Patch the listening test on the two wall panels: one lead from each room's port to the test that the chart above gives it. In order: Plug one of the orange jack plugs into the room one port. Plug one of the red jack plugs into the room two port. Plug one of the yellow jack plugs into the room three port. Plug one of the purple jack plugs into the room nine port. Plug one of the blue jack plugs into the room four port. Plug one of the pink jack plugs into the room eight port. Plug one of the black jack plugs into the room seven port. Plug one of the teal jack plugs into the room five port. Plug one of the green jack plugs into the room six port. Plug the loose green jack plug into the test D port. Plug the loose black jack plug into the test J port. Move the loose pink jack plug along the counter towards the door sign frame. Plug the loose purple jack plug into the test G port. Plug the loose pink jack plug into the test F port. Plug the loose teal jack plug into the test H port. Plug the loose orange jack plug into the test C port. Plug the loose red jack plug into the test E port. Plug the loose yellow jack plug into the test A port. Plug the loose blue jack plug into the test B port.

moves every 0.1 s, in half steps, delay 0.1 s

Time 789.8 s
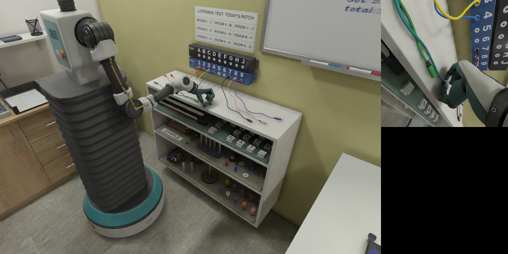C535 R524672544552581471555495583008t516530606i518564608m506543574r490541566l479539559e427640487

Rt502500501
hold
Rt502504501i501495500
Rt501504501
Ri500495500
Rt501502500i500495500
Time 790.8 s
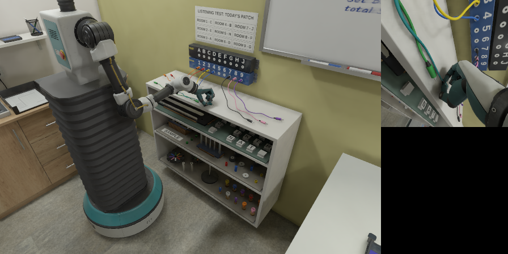C535 R524672544552581471555494583002t517534606i518558608m506543574r490541566l479539559e427640487

Rt502507497m500500497l501500497
Rt501508497i501491497m500500497r500500497
Rt501508497m500500497r500500497l501501497
Rm500500497
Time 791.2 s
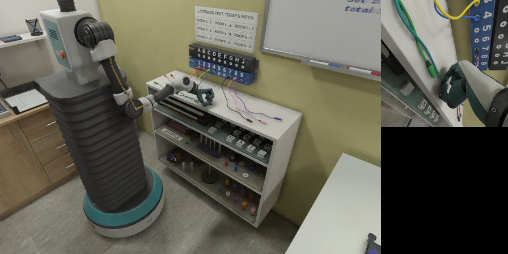C535 R524672544552581471555494583001t517535605i518557607m507544570r490541562l479539556e427640486

Ri502491496m500500497r500501497l500501498
R498502500498500502500t502510495i502490494m500500497l500500498
R497486504497496504500t503517491i503484490m500500497r500501497l500501498
R498466512497492504500t503518489i504483488
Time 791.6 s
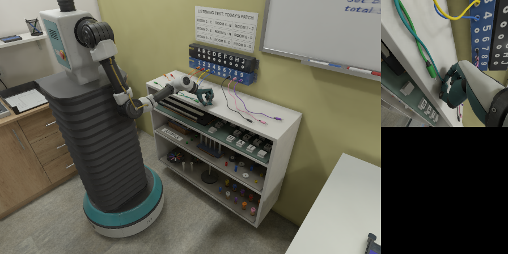C535 R524672544551581471555495584001t517534606i518557608m507544566r490541559l479540553e427640487

R501452524495480503500t503518489i504483489m500501498r500501498l500501499
R499454536493468507500t502514493i502487493m500501498r500501498l500501498
R500454542491458509500t501510495i502491495m500501498
R500452544491454509500i501490494r500501499
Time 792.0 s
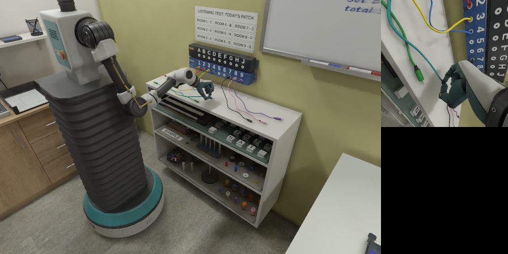C535 R524664550552582477539501592001t517535606i520557608m507545563r490543556l478542551e432639487

R500450544491452509500t502512493i501488493
R498452542491450507500t502515492i503486492
R500452540493450507500t502517490i503485490
R502454541495450507500t503518489i504483489
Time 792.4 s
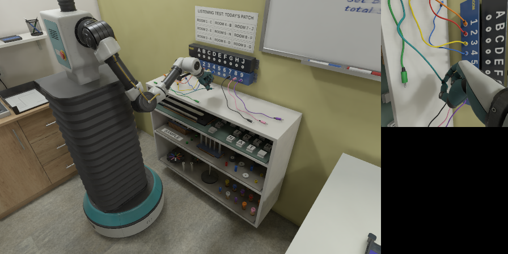C535 R525654559554584491503509600001t517534607i519557608m507545562r490543555l478542550e443634490

R509456540499450506500t503520487i504481487l500500501
R515460540501450506500
R516468543505450505500
R516476545511452506500
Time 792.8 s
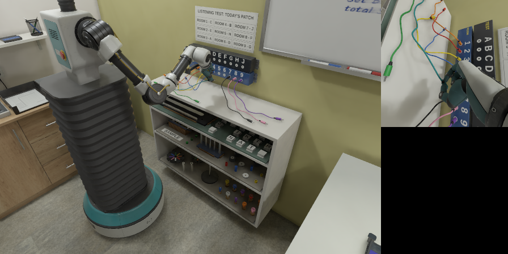C535 R527645569550586509466510593001t517534607i518557608m507545562r490543556l478542551e456627495

R516488545515452506500
R514496544518456504500
R509504538518462502500
R504508531516470502500t502519488i504483488
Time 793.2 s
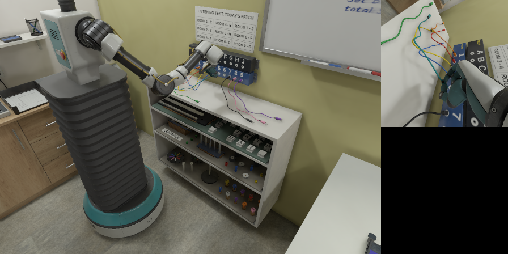C535 R531644579539585535436498577001t517534607i518557608m507545562r490543556l478542551e465620503

R501510524514478502500t502514491i503487491l500500499
R502510518512486502500t501510494i502491494
R502508512506492501500
R501504508l501500500
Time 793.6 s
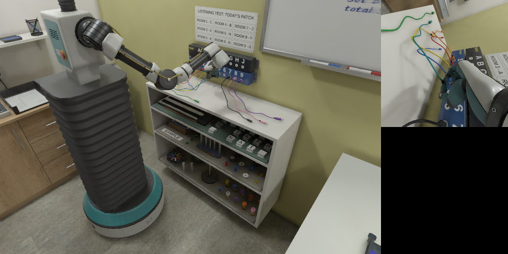C535 R532647585531582548426490566001t517534607i518557608m507545562r490543555l478542550e468615509

Rt501510495
hold
R498496500
hold
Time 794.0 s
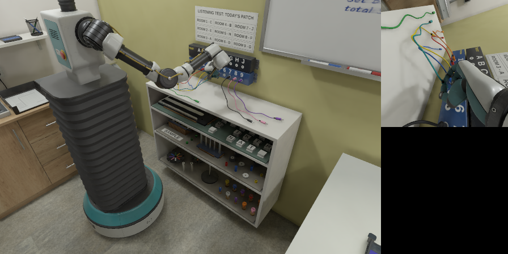C535 R532648586531582548425490566001t517534607i519557608m507545562r490543555l478542550e468615511

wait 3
R496496499
R494496497
hold
hold
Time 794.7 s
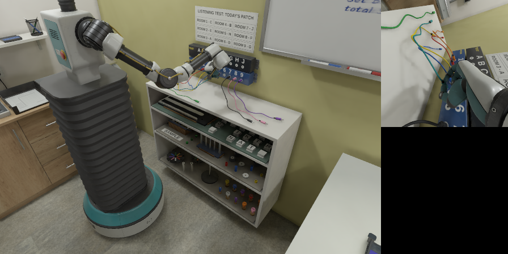C535 R532648585531582548425490566001t517534607i519557608m507545562r490543555l478542550e468615511

hold
R507494509500498500500
R514492516500496502500
R510494516
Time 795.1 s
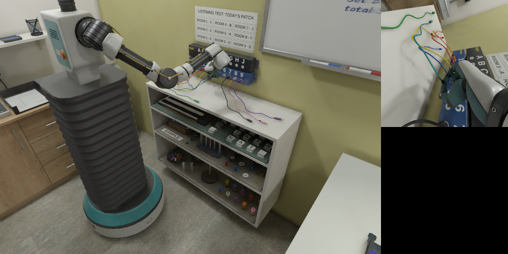C535 R533648586531582548425490565001t517534607i519557608m507545562r490543555l478542550e469614512

R507496511
R503496506
R501494506
R499496504
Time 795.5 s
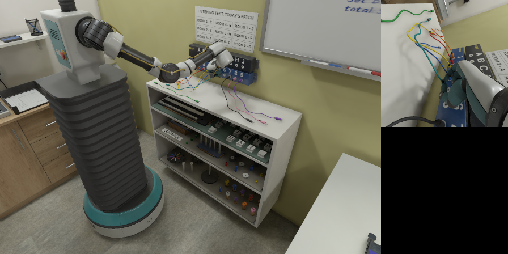C535 R535647589529582548424489564001t517534607i519557608m507545562r490543555l478542550e471610517

R499496504
hold
hold
hold
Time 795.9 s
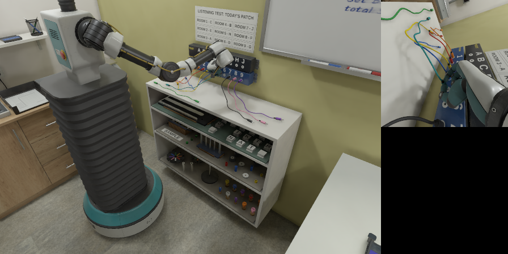C535 R536647589529582549424489564001t517534607i519557608m507545562r490543555l478542550e471609518

R498496500503498496500t501512493i502489493
R498496500505498495500
R498496500505500495500
R498496502507500495500
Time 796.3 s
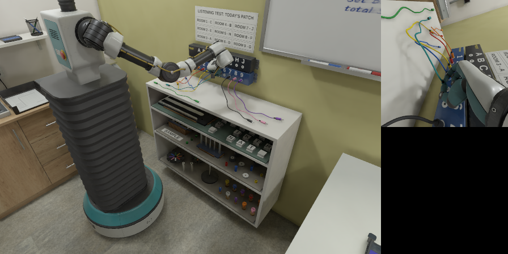C535 R536647589531581550424489564001t517534607i518557608m507545562r490543555l478542550e471610518

R498496502507500495500
R498494502507502495500t501514492i503487492
R500494502507502495500t501516491i503485491
R500496502505500495500t502518489i504483489
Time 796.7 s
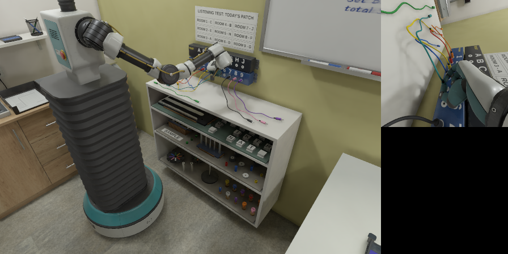C535 R536647590534577554424489564001t518534607i518557608m507545562r490543555l478542550e470612515

R502496502t502521487i504481487
R503496505502500498500t502523485i505479485
R505494509t502525483i505478483
R505494509t503525483
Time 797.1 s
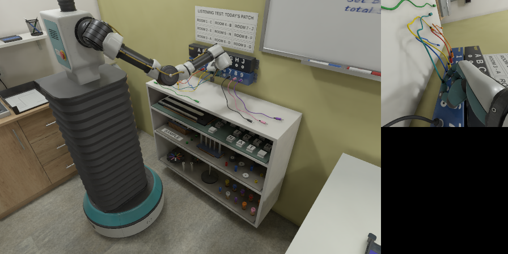C535 R536647590535575555423489563001t518534607i519557608m507545562r490543555l478542550e470612514

hold
hold
hold
R498494502t502519488i504482488
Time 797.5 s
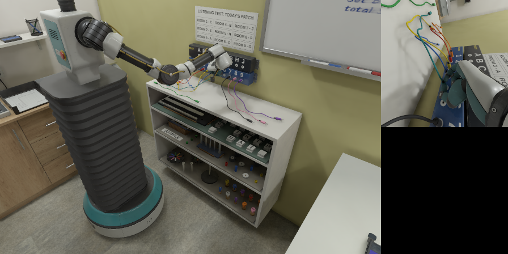C535 R537647591536575556423489563001t518535607i519557608m507545562r490543555l478542550e470612515

R496494501t500507497i501493497
R496496499t500499500i500501500
Rt500496500i500503500
Rt500495501i500504500
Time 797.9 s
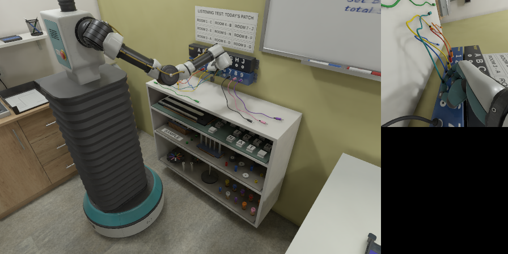C535 R537647591536575556423489563002t518534607i519557608m507545562r490543555l478542550e470612515

R496496497498500500500t500497500
R493498495493500505500t500501500i500503500m500499504r500498504l501498502
R489500492488498511500t500506499i500494499m500499512r500497511l501497509
R485502490491498507500i500494499
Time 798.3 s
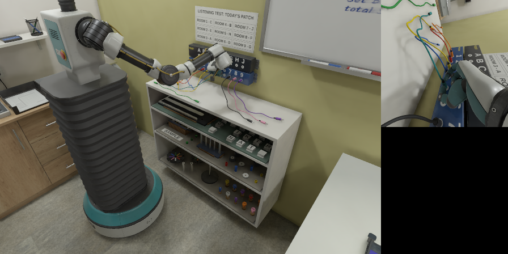C535 R537647590535577554424489564007t518531607i519561608m507544563r490543556l478541551e470612515

R485502490t500505500i500495500
R491500491t500500499i500499499r500500501
R497498495500500500500t501503497i501496497m500500499r500500498l500501499
R498496500t501506496i502493496m500500497r500500497l500500497
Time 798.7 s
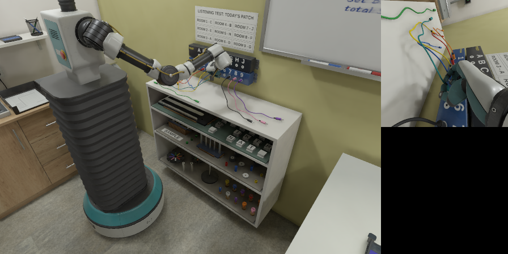C535 R535648588532580551423490564000t517536607i519556608m507544574r490540566l479539559e469612514

Ri501493497r500500497l501500497
R499494504t501506497m500500497r500500497l501501498
R501494506i501494497m500500497r500500497l501501498
R503492508t500506498m500500497r500500497l500500498
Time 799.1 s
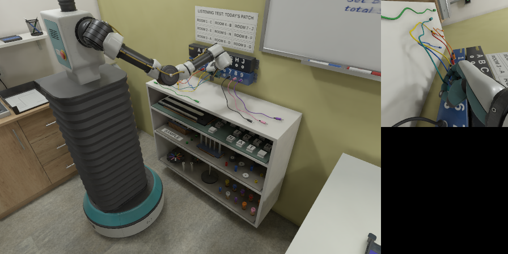C535 R535649588531580551423489564000t518537605i519554607m507544571r490540562l479539556e470612515

R505492511m500500497r500500497l500500498
R506494513m500500497r500500497l500500498
R506494515m500500497l500501498
R508494517
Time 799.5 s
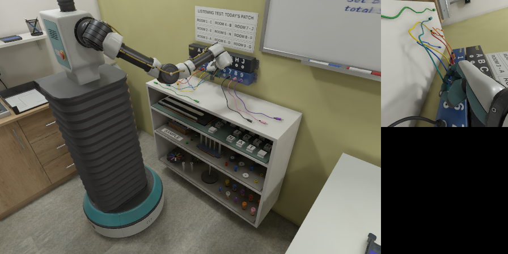C535 R535648589531580551423489563000t519538604i520554607m507544567r490540559l479540553e470611517

R510494517m500501497r500501499l500501499
hold
hold
Rr499501499l500501499
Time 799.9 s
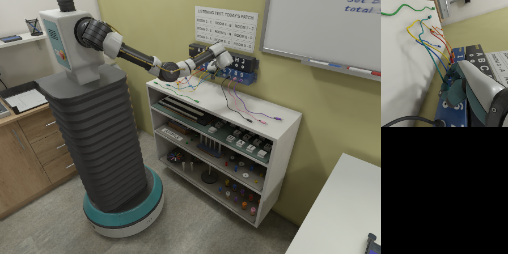C535 R536648590531580551423489563000t519538604i520554606m507545563r491541557l479541552e471609518

hold
hold
R499494506r500502499
R496494501r500501499
R496496501t499503499i500497498m500499503r500500501l500499501
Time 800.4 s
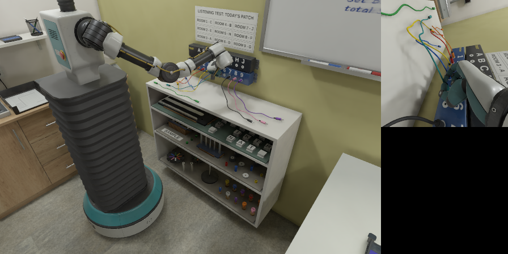C535 R536648590532580551423490564000t519538605i520554607m507545563r490543556l478542551e471610518

Rt499498501i499504500m500499506r500499504l501498505
Rt498494502i498508501m500498508r500498509l501497506
Rt498494502i498508501m499499508l501498506
Rt499494502m499500506
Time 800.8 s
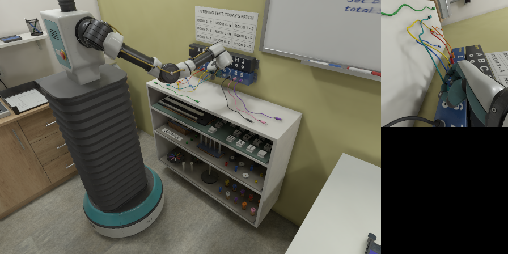C535 R536648590532580551423489563002t518534606i518560607m507543570r490541563l479539556e470610517

R496494499t500498500m500500502r500500502
R491480495m500501501l500500501
R486464488498502500500l500500501
R484462484496512499500t500501500
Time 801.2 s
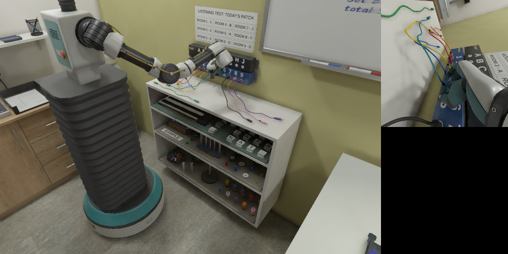C535 R535646589532580551424489564007t517531606i518563608m506543574r490540566l479539559e470611516

R482470483496524499500t500499500i500501500
R478480483496538499500
R474488480498546500500
R473492476500546500500
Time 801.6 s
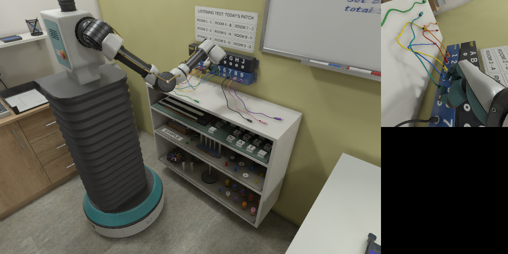C535 R532641585542581541439492579008t517530606i518564608m506544574r490540566l479539559e466618507

R473492474502542500500
R475492474502534500500
R479492477502526500500
R488494486502516500500
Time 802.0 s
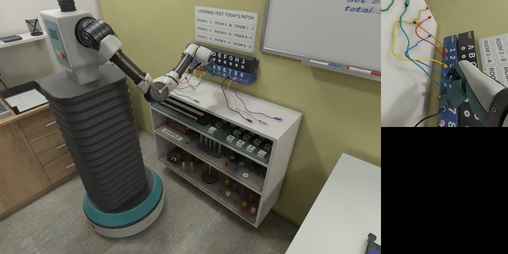C535 R527639579552581528464491593009t517530606i518564608m506544574r490540566l479539559e457626497

R494498497
hold
hold
hold
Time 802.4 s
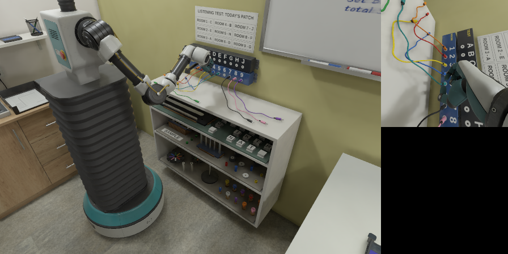C535 R526639578553581526468490594009t517530606i518564608m506544574r490540566l479539559e455627494

hold
B502504500
B507514501
B512526503
B514530504
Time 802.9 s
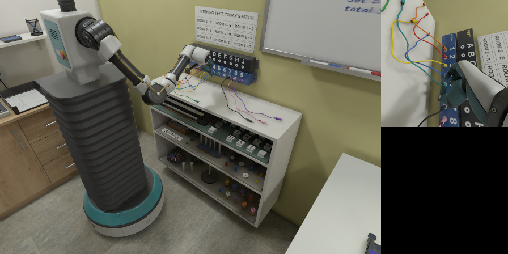C535 R526639580553581526468490594009t517530606i518564608m506544574r490540566l479539559e454627497

B511524503
R500498500 B506512501
hold
hold
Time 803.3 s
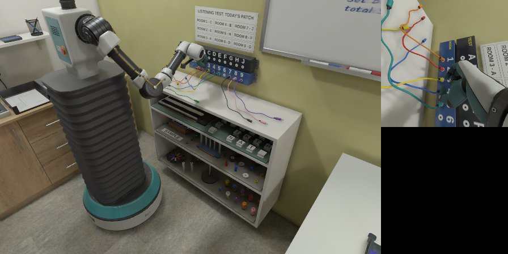C535 R519639595553581526467491594009t517530606i518564608m506544574r490540566l479539559e450627508

hold
hold
hold
hold
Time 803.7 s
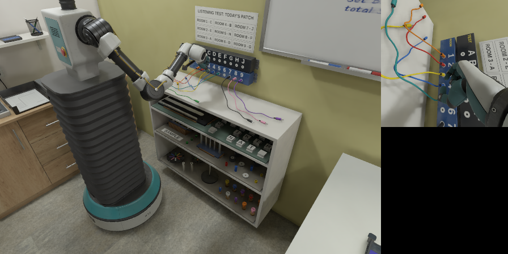C535 R522640590552581527467490594009t517530606i518564608m506544574r490540566l479539559e451627507

hold
hold
hold
R492498487498510500500
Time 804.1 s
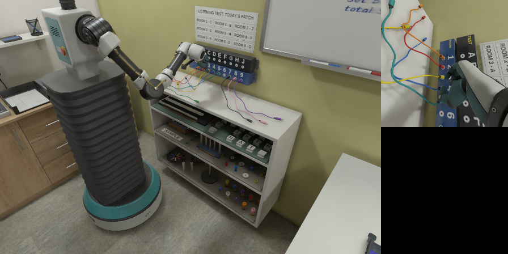C535 R521639592552581526467491594009t517530606i518564608m506544574r490540566l479539559e451627507

R483498473496522499500
R477502459496534499500
R473506446496542501500
R471514433498550502500
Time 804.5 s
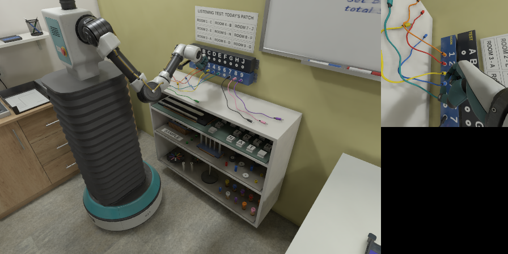C535 R519640586556581517481493598009t517530606i518564608m506544574r490540566l479539559e446630503

R470524425498558500500
R474540424498562500500
R478552426498564500500
R481560433498562500500
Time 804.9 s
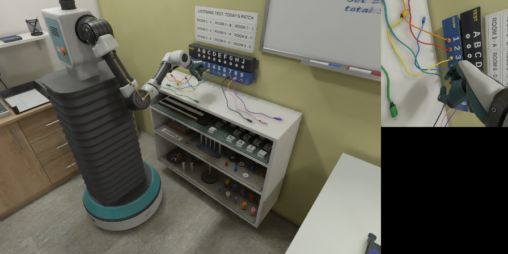C535 R513646570557582492522494597009t517530606i518564608m506544574r490540566l479539559e433636496

R484562441498556500500
R484556453498548500500
R485550462496540499500
R487542474496528497500
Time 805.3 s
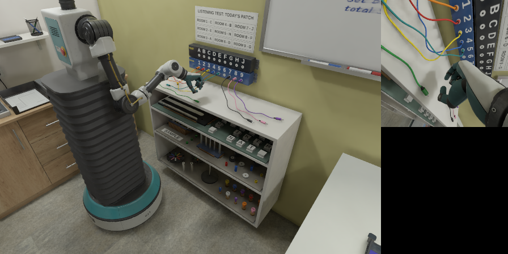C535 R509659555549582470560494580009t517530606i518564608m506544574r490540566l479539559e418641497

R490534484498516498500
R495524493498508500500
R498512498
R500504502
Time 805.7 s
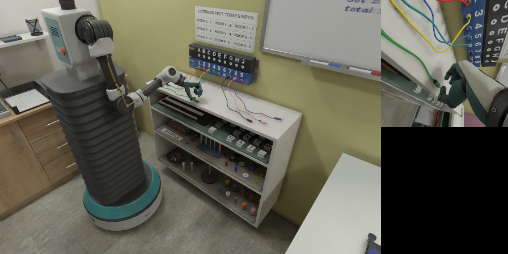C535 R507666551545581462571494571009t517530606i518564608m506544574r490540566l479539559e413642499

R499500504500500500500
hold
R498496502
R498498502
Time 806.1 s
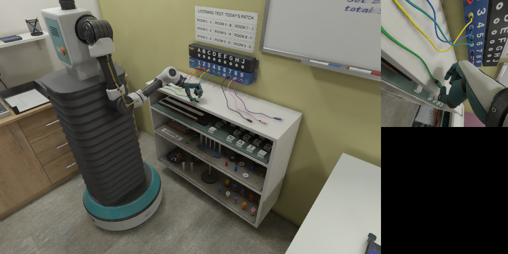C535 R507667551544581461571495570009t517530606i518564608m506544574r490540566l479539559e413642500

R497508504500496500500
R497518506500492500500
R495520503
R498516502
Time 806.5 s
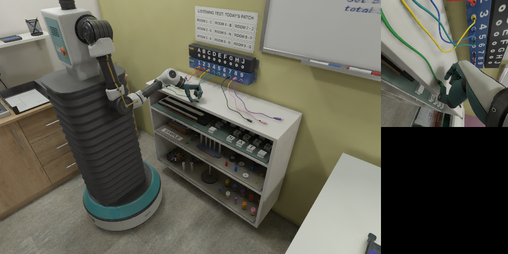C535 R507670551546581463568495573009t517530606i518564608m506544574r490540566l479539559e412642499

R498510502
R500506502
R498504502t501500500
Rt501500501
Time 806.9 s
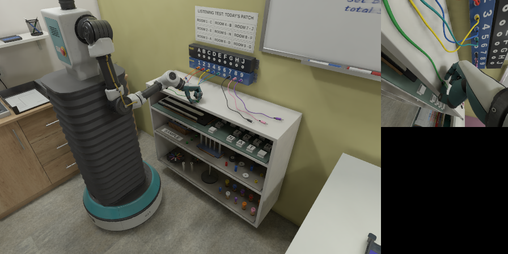C535 R507672552546581463568495573008t516530606i518564608m506544574r490540566l479539559e411642499

R500502500t501504501i500495500
hold
Ri501495500
Rt502502500i501495500
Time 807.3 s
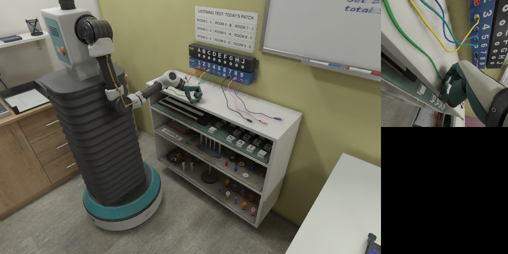C535 R507672552546581463568494573003t516533606i518560608m506544574r490540566l479539559e411642499

Rt501502500i500495500
Rt501498500i499500500
Rt501501498i500498498m500500499r500500499l500500499
Rt501505497i501495497m500500497r500500497l501500498
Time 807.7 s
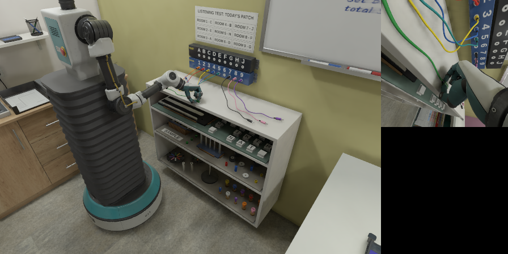C535 R507672552546581463568494573002t517534606i518558608m506544574r490540566l479539559e411642499

Rt502508497i502492496l501500497
Rm500500497r500500497
Rt501508497i501491496m500500497r500500497l501501497
Rm500500497r500500497
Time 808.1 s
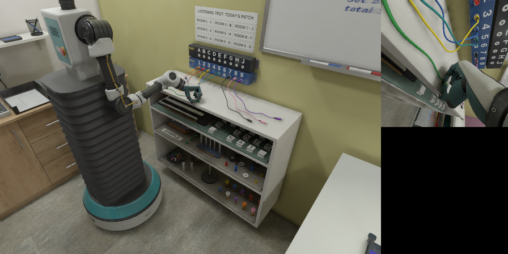C535 R507672551546581463568494573001t517535605i519558607m506544570r490540562l479539556e411642499

Rm500500497r500500497l500500498
R500500500t502510495i502489494m500500497r500500497l500500498
R502482502498496502500t503516491i504484490m500500497
R507462507496490501500t503518489i504482488m500500497r500501498l500501498
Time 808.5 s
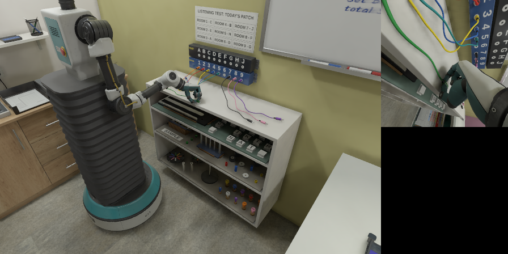C535 R507672552546581463568495573001t517535606i518557608m506544566r490540559l479540553e411642499

R518448515494480501500t502515492i503485491m500500497
R525442522489468505500t501511495i502489494r500501498
R531440526487460504500t501509496i502491495m500501498l500501499
R532436529485454504500t501510495i502490494r499501499
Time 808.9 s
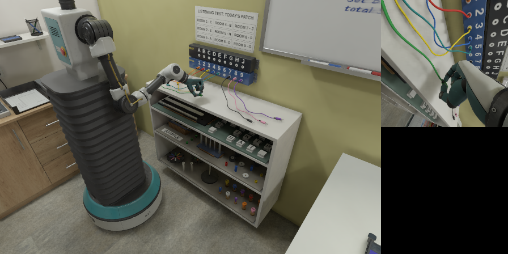C535 R512661555550580467553501585001t517534606i518557608m506544563r490541557l479540551e419641498

R530440530485454506500t501512494i502488493
R530440532485452504500t501514492i502486491r499502499l500501500
R528446530485452504500t502516491i502485490
R528450528487452504500t503517490i500484489
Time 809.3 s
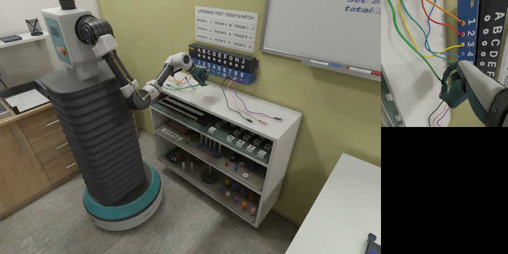C535 R519649562558578477521513597000t516535606i521556608m506545562r490543556l478542551e435635497

R530456528489452505500t504519488i503482486
R532464529489450507500
R535476527491450507500
R535484527495452507500
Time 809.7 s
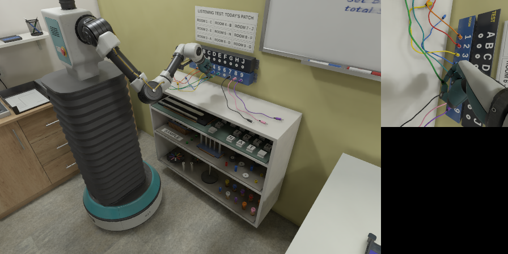C535 R527641568560580492484522596001t516535606i518557609m506545562r489543556l478542551e450626499

R535494525501452508500
R533500523505450509500
R532508517507452507500
R526512516511456506500
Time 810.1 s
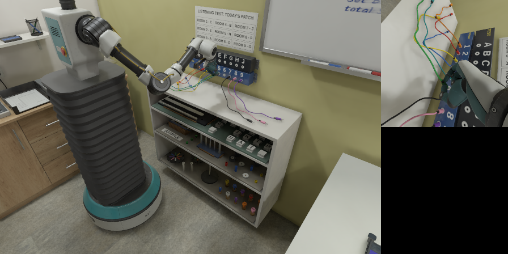C535 R534641574554583514450519584001t516535606i518557609m506545562r489543556l478542551e460618505

R518516513514462504500t504518489i504483487
R513514510512468504500t503513493i503487491m500501500
R507512509510476501500t502509496i502491494l500500499
R505510509508484501500t502509495
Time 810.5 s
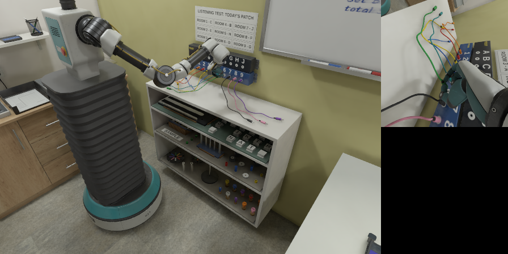C535 R539645577544583534428510569001t517534607i518557609m506545562r489543556l478542551e466612511

R503508506506492501500
R501504506l501500501
hold
hold
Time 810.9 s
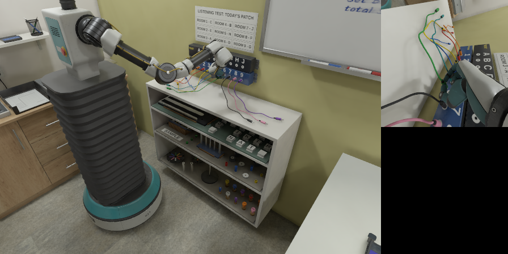C535 R540647579542582540425507565002t517534607i519557608m506546562r489543555l478542550e468610514

hold
R509498509498498502500
R518498519495496503500
R513498520t501511494i502489493
R506496513t502511494i502489494
